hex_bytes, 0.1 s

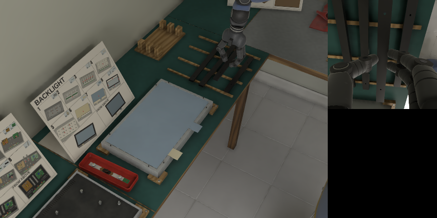R 309 1225 1442, -5 100 3, 84 6 -53, 18, tips 0 -21 176, 15 19 178, -15 20 177. Base. Camera 1304, 0 74 68, 100 0 0

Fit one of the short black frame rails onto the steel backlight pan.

7047ED7928157FD882FAC800800800800800800800800800800800800
